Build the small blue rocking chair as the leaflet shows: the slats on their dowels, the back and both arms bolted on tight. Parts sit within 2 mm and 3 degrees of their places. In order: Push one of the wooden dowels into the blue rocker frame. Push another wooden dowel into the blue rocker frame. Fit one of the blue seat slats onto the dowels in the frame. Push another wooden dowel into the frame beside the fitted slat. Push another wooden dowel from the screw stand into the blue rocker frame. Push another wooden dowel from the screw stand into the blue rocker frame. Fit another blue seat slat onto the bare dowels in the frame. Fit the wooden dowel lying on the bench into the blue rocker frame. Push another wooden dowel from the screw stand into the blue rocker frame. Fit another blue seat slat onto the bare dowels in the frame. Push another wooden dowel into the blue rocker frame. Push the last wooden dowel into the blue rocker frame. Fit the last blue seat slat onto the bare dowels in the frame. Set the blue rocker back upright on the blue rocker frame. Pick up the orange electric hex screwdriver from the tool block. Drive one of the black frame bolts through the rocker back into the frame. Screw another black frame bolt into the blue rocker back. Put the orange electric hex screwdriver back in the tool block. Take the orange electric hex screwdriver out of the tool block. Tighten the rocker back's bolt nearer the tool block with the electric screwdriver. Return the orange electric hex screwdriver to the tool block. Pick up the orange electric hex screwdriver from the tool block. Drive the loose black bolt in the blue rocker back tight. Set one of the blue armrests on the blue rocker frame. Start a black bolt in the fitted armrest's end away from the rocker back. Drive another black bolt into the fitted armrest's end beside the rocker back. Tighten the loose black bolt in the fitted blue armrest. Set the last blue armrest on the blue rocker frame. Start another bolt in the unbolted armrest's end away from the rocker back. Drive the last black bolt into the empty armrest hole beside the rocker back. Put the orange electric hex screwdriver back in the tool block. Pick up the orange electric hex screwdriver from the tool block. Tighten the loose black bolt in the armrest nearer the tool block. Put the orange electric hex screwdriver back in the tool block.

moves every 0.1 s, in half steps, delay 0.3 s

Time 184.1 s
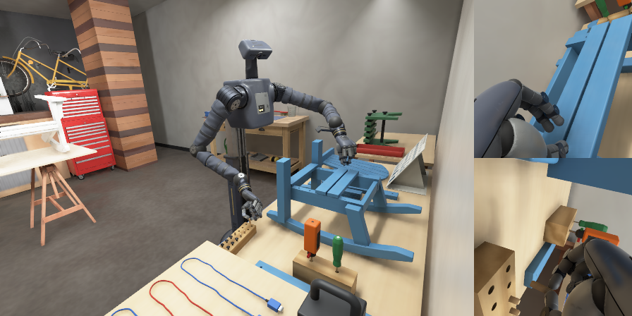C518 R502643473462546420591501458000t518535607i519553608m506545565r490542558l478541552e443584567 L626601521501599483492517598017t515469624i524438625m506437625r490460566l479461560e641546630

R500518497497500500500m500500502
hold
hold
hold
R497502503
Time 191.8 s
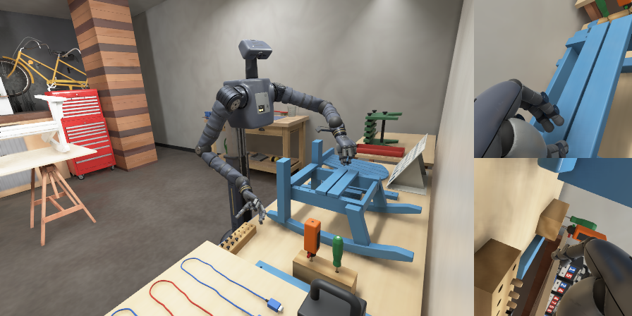C518 R503643476459537416590500456096t515488623i524604625m506605625r490540566l479539559e446584571 L626601521501599483492517598017t515469624i524438625m506437625r490460566l479461560e641545630

R500496500508504494500t500511501i500493500m500492500e493496496 L507492521
R499492499517508486500t500516501i500488500m500488500 L513484544
R497490497523510480500t500515501m500488500 L521476566
R497490497525512477500t500512500i500489500m500488500 L526474579
R496488496527514476500t499513500i500487500m500488500 L527470586
R497488497528514477500t500513500i500487500m500488500 L527470586
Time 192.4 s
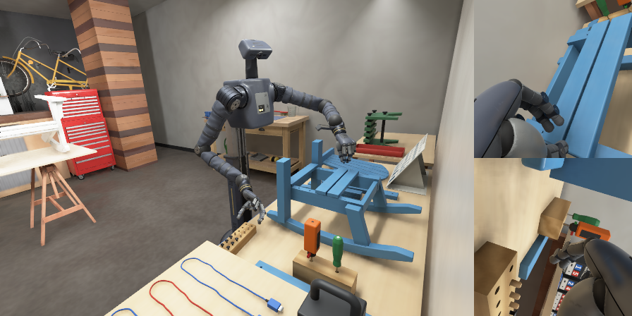C518 R502642476459548423588497452077t516502624i524593625m506595625r490540566l479539559e445584571 L628598528501599483492517598017t515469624i524438625m506437625r490460566l479461560e642543639

R497490494528514477500t500512500i500488500m500488500 L526470582e496458583
R497490494528514475500t500510500i500488500m500488500 L523472576e492458576
R496490496528514475500t500509500i500488500m500488500 L518480564e489468562
R496490496528514477500t500509500i500488500m500488500 L514486545e490476544
R496492496528514477500t500509500i500495500m500489500 L507492524
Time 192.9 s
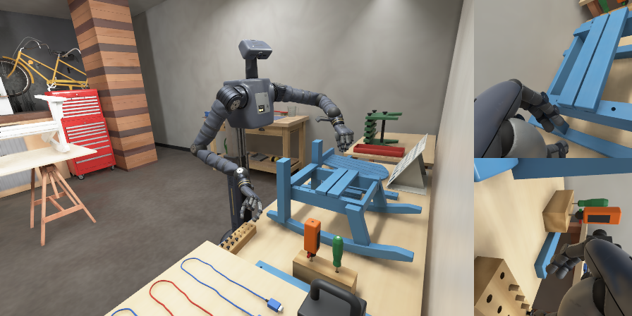C518 R502640476464574443580492440042t515519625i524575625m506577625r490540566l479539559e439581564 L635590551501598482492518598017t515469624i524438625m506437625r490460566l479461560e642533661

R497494494530514476500t500503500i500495500m500495500
R494494494528514475500t500504500m500496500
R494492494527514476500t500503499i500496499m500499499
R494492494528514477500t500502500i500499500m500499500
R494492494528514477500
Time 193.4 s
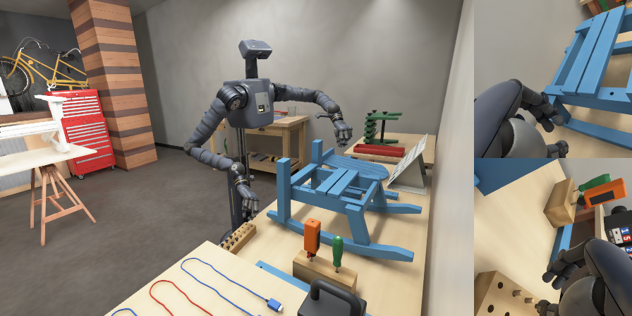C518 R501639475477592468569493428020t515529625i524563625m506564625r490540566l479539559e432576554 L637588557501598483492517598017t515469624i524438625m506437625r490460566l479461560e640530668

R494492494527514476500
R494496494525514477500
R494510497520510483500
R497522497513506490500
R499520499
